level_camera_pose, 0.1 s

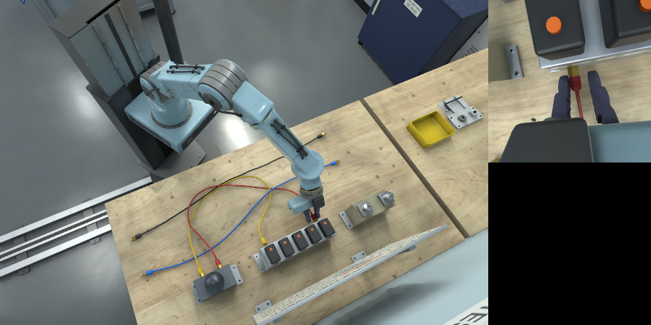R 235 918 239, 26 79 -56, -91 0 -42, 23. Camera 975, 1 91 42, 100 -1 0
R559730310526579444409500458023

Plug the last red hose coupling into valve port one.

R558728311527579445410500456023
